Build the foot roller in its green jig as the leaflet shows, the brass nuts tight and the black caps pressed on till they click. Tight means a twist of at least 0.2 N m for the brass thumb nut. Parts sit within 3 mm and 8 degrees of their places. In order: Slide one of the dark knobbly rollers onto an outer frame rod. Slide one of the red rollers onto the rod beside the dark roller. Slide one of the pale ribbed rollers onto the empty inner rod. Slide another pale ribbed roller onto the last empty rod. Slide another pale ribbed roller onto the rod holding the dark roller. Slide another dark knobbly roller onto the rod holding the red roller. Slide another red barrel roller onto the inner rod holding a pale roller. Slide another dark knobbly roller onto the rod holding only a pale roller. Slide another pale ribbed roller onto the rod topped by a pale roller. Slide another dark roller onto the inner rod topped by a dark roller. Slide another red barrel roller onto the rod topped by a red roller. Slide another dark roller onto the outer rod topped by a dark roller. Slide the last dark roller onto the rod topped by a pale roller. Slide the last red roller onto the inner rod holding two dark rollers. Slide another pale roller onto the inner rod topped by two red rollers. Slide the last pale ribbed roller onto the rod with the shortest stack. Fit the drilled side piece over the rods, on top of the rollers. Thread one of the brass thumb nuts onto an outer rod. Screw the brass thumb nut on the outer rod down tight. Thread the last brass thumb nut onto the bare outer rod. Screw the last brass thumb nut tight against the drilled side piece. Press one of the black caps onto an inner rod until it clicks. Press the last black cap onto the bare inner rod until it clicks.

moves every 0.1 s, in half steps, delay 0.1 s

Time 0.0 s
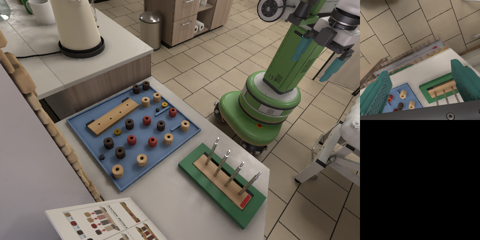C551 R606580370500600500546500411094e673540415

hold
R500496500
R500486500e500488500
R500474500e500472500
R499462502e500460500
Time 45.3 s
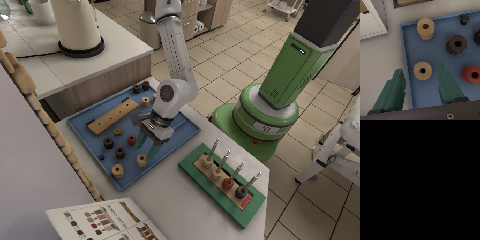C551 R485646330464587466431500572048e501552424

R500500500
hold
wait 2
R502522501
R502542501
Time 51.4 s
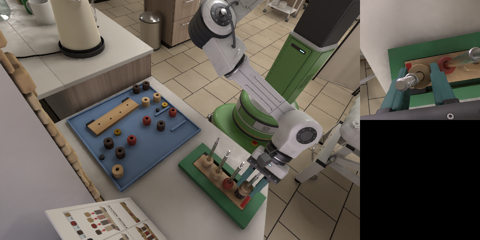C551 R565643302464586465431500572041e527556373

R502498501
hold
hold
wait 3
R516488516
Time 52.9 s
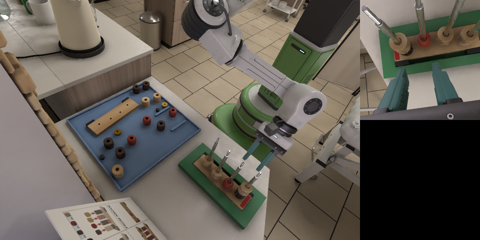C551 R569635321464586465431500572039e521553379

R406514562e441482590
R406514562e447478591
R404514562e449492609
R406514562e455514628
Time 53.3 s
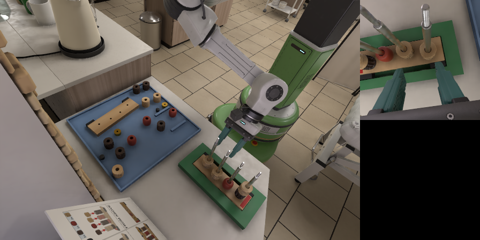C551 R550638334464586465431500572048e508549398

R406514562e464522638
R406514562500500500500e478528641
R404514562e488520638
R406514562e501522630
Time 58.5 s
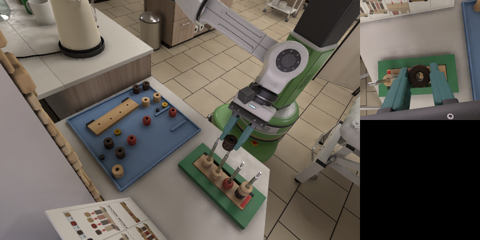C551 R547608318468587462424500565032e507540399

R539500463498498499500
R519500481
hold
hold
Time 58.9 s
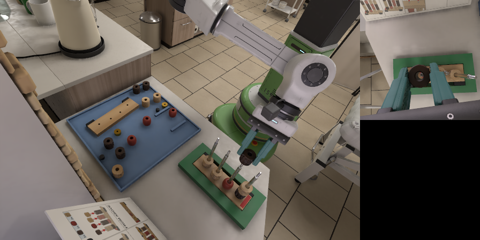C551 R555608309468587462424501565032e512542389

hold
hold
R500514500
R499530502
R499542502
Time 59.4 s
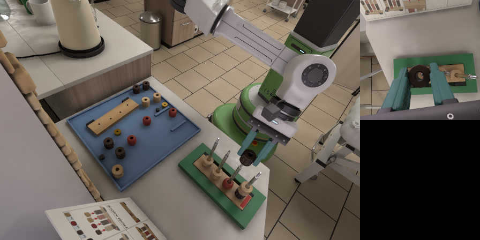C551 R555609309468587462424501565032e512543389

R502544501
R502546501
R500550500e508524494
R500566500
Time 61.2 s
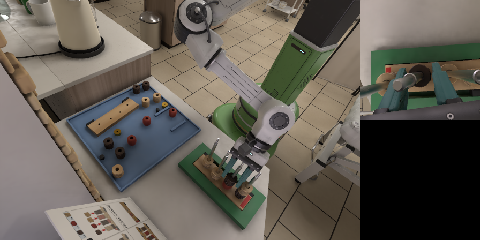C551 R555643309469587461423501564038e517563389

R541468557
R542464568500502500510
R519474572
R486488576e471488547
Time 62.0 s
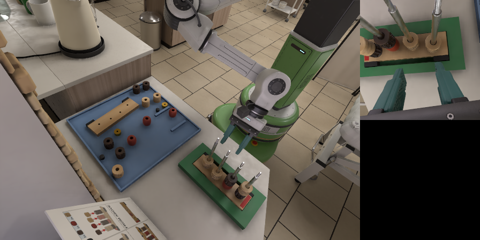C551 R555636336468587462425500566048e508560406

R422516583500504500500
R424516584500504500500
R423516585502504501500e491496628
R424516584502504501500e506516646
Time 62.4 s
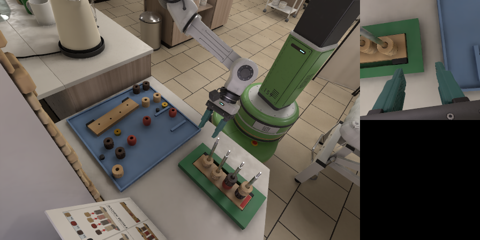C551 R536640356466587463427501568048e501556436

R424516584500504500500e518514648
R426516584500504500500e530510644
R427514582500504500500e534498626
R432514578500504500500e541500618
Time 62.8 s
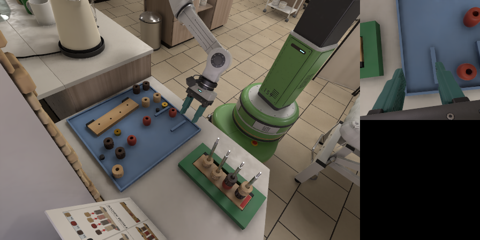C551 R520644374465587464429500570048e506558466

R446512564e537500587
R461508544499502502500e531504564
R479502522e517502531
R493500508500502500500e507502511
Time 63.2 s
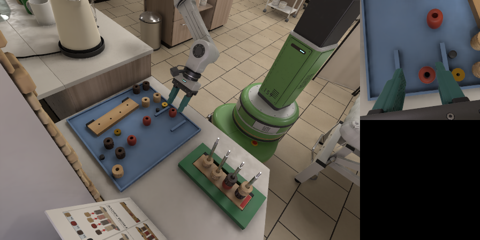C551 R511646385464587465430500571048e512558479

hold
hold
hold
R500522500
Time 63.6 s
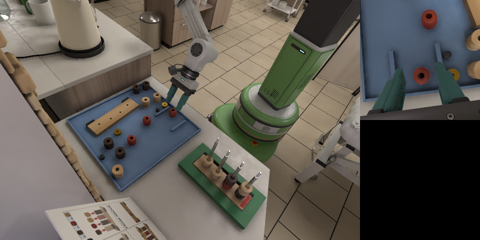C551 R510646386464587465430500572048e513558481

R502544501
R503550499
R501542498
R502528501
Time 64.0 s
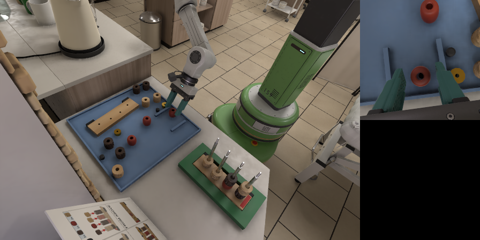C551 R510655386464587465430500572048e514565479

Re506512502
hold
R500498500500500500475
hold
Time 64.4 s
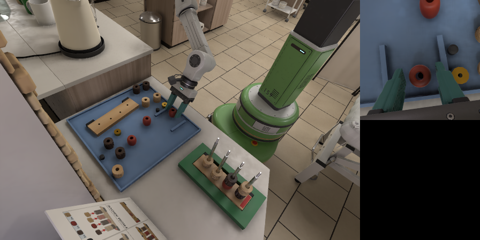C551 R510656386464587465430500572048e515566480

hold
hold
hold
hold
hold
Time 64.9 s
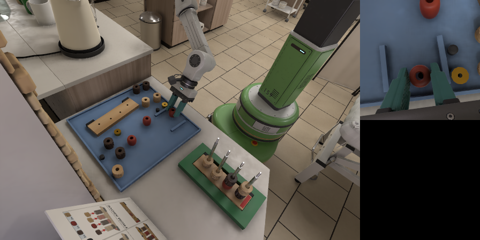C551 R510656386464587465430500572034e515566480

hold
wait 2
R500474500
R501446498
R502420494
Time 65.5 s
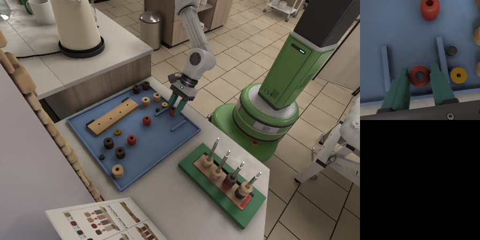C551 R510651386464586465430500572033e514562480

R507404487e480438497
R517400470
R525406452500502500500
R532412439500504500500
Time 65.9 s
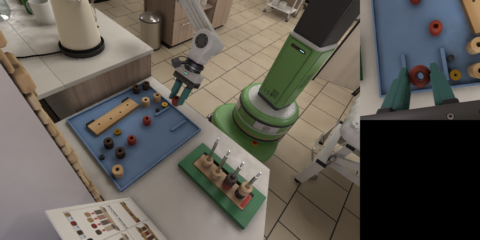C551 R512633382464587465430500572033e510553479

R535420436
R529442449500502500500
R520464462
R514476471500502500500
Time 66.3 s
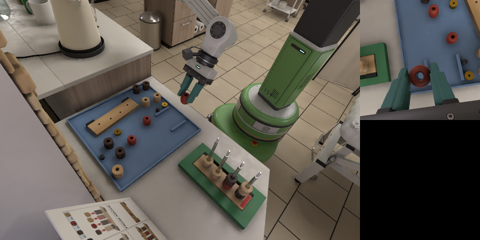C551 R518619370463587466432500573033e503546464

R514478471e482452443
R516478472
R522474461e485370393
R533466437500504500500
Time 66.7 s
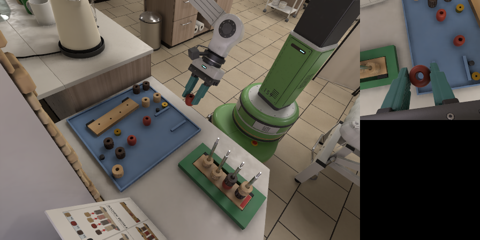C551 R523614363463587466432501574033e499531447

R543460413
R551472408501506498500
R553480404
R554492400500504500500
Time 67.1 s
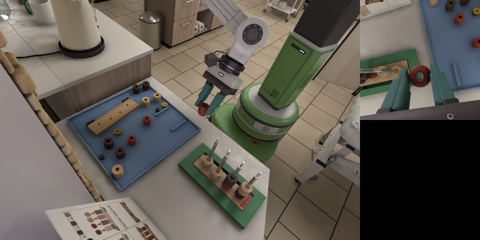C551 R533607343462587468435500576033e500525420

R553498402499504502500
R552502406499504502500e537512388
R547502415500504500500
R536500434
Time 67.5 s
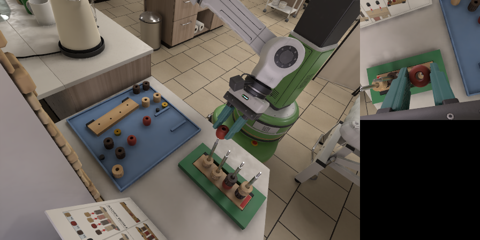C551 R542608326461587469437500578033e506527402

R523500457498502499500
R512498479
hold
hold
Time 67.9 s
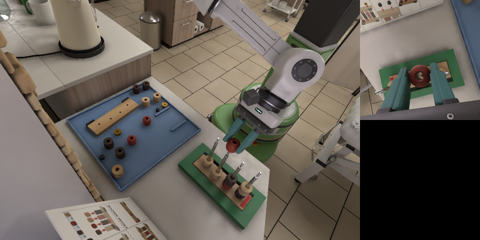C551 R547608318461587469438500579033e511529391

R499516502
R501532503
R501542503
R500542500
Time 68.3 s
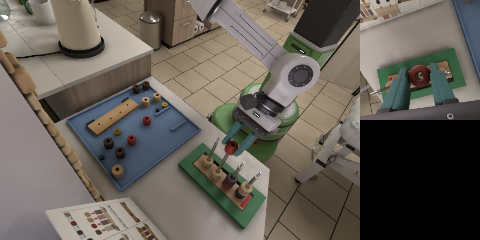C551 R547612318461587469438500579033e511531391

R500546500
R500550500
R500566500e507540492
R500580500
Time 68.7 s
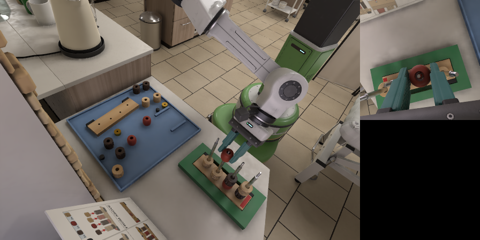C551 R546623318461586469438500579033e511539390

R502580501
R501572503
R499556502
R500538500500500500510
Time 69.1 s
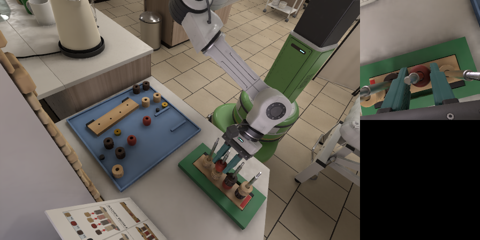C551 R547639318461587469438500579033e513550389

R502520501500500500506
hold
hold
hold
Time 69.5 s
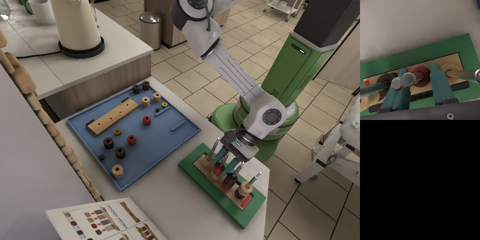C551 R547643318461586469438500579035e514554388

hold
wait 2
R515488512
R531478526
R544470539e499488497
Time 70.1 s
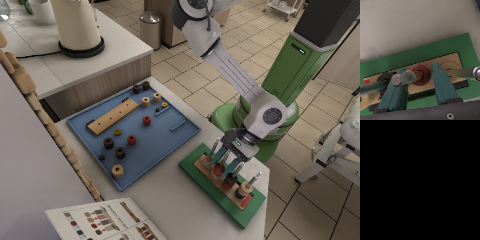C551 R549641320461587469438500579039e514553389

R545470548500500500509
R522478552
R491490556502498501500
R455500561
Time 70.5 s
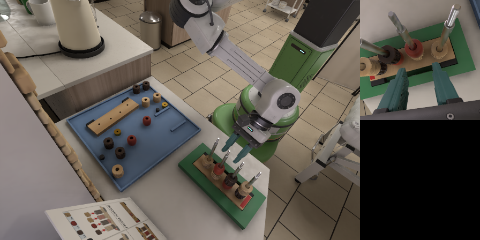C551 R555636328461586469438501579039e513551390

R431508563500498500500
R414512557500498500500
R406512545500496500500e463494606
R400512531500496500500e471514613
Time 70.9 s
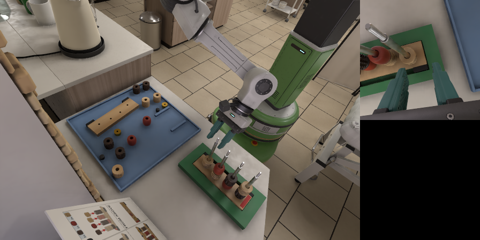C551 R543638341461586468437500578040e505548405

R397512517501496498500e481516603
R396510501500496500500e487498572
R395510491e494508559
R396510487500498500500e497508544
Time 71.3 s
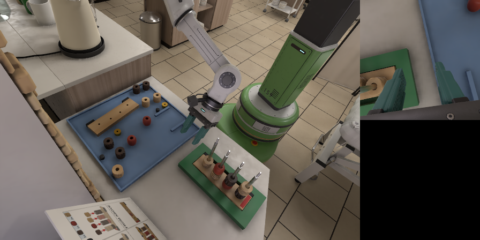C551 R518640344462587467434500575048e500550428

R395510484500496500500
R396508483
R396508483500496500500e499500508
R396508483e502514513
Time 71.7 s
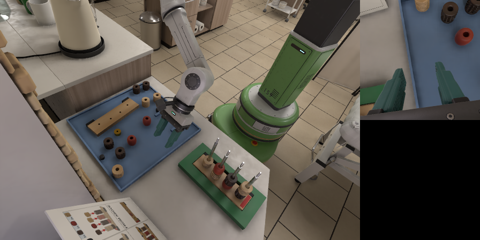C551 R496643341463587467433500574048e500549432

R397510485498498499500e501506503
R402510484498498499500e501502485
R408508485499496502500e503512491
R428506487e505518493
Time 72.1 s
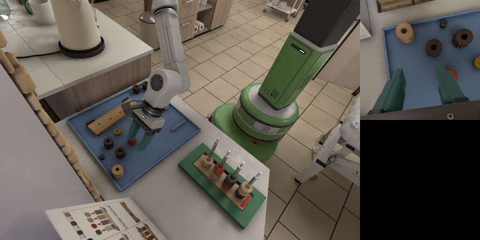C551 R474645337464587466431500573048e500551431

R448502492
R474500495
R492500499
hold
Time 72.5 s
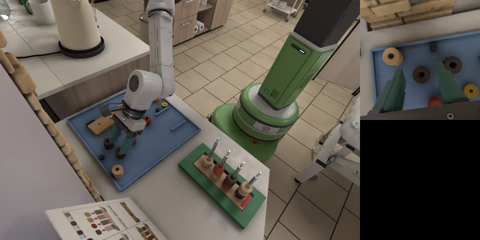C551 R465646336464587465431500572048e500552429

hold
hold
R501522498
R501544498
R503552499
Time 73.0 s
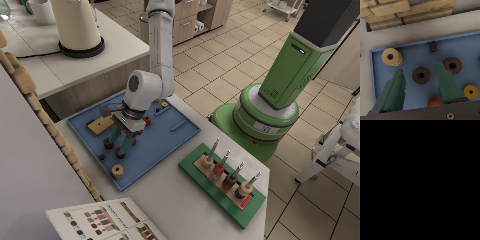C551 R465647336464587465431500572048e501553429

R502544501
R500526500
R500508500
hold
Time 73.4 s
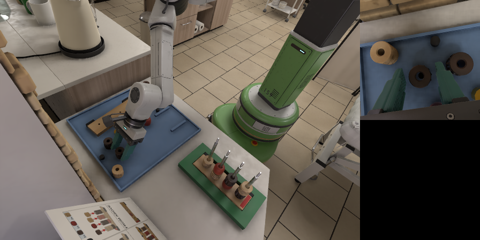C551 R465656336464587465431500572048e503560427

R502500501500500500475
hold
hold
hold
hold
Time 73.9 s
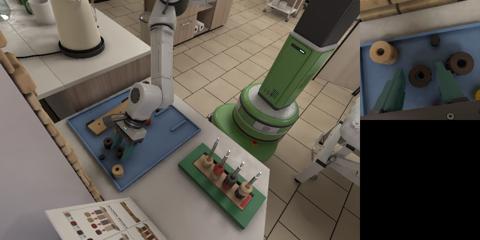C551 R465657336464587465431500572040e503561427

hold
hold
hold
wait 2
R500474500
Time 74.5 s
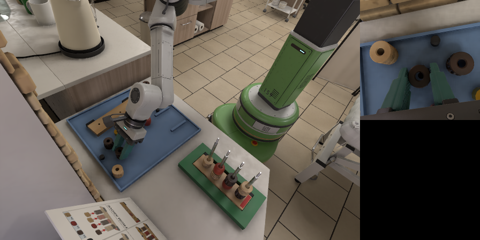C551 R465657336464587465431500572033e503561427

R500448500
R504420499
R513406500
R533400497
